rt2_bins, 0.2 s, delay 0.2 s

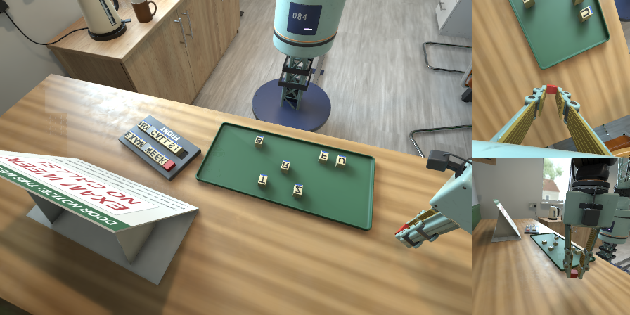R 916 384 63, 0 0 -100, -85 53 0, 27. Camera 1179 107 592, -51 -23 -83, -33 94 -5

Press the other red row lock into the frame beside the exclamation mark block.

0 125 93 135 127 128 131 230
